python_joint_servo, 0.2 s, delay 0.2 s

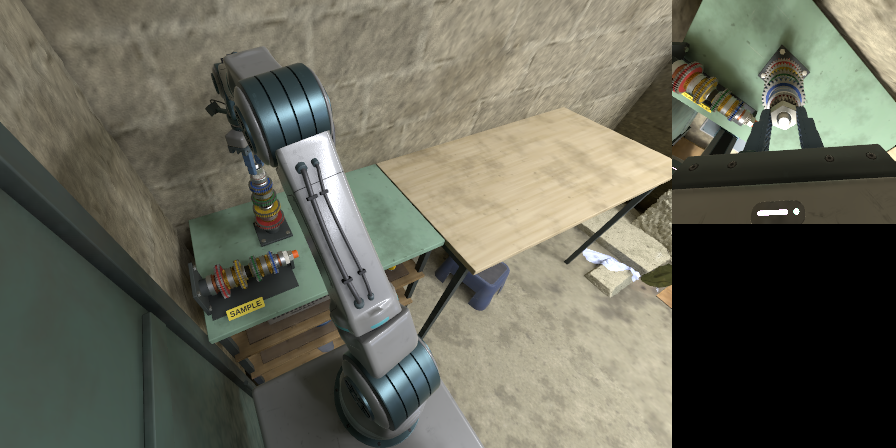R joints -11 35 -9 75 5 70 135, 648 55 274, 0 0 -100, 73 -68 0, 29. Torso joints 518. Camera -6 117 746, 60 -28 -75, -42 -91 0
arm.servo_j([-0.190, 0.609, -0.156, 1.308, 0.094, 1.228, 2.354])
arm.gripper.move(0.029)
torso.move(0.518)

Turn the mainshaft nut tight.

arm.servo_j([-0.188, 0.609, -0.153, 1.310, 0.094, 1.226, 2.347])
arm.gripper.move(0.044)
